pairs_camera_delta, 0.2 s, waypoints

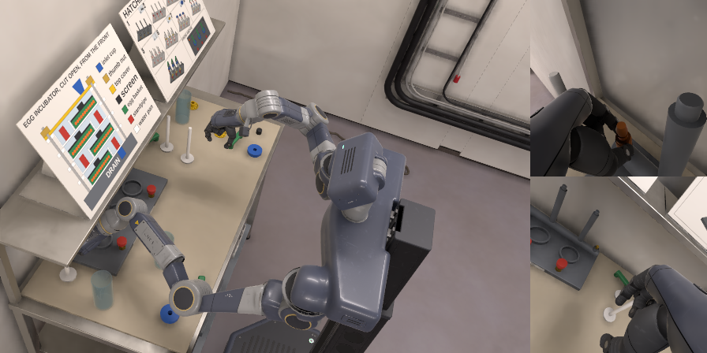R -146 -109 1705, -22 63 75, -92 -39 6, 25, tips 15 19 125, 15 75 125, 6 43 74, -10 40 66, -21 39 59. L -571 189 1599, -59 30 75, 62 -42 66, 3, tips 18 -35 124, 16 -63 125, 7 -44 66, -10 -41 58, -21 -41 53. Base. Camera 2344, 17 -64 -75

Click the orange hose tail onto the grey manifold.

R: position x=-2 y=+0 z=+0 rotation rx=+0.0 ry=+0.1 rz=-0.1 grip=+1 thumb thumb_x=+0 thumb_y=+0 thumb_z=+0 index index_x=+0 index_y=+0 index_z=+0 middle middle_x=+0 middle_y=+0 middle_z=-1 ring ring_x=+0 ring_y=+0 ring_z=+0 little little_x=+0 little_y=+0 little_z=-1 | L: position x=-3 y=+10 z=+12 rotation rx=-0.6 ry=+0.7 rz=+0.3 grip=-3 thumb thumb_x=+2 thumb_y=-38 thumb_z=-20 index index_x=+7 index_y=+39 index_z=-22 middle middle_x=+0 middle_y=-1 middle_z=-2 ring ring_x=+0 ring_y=-1 ring_z=-1 little little_x=+0 little_y=-1 little_z=-1
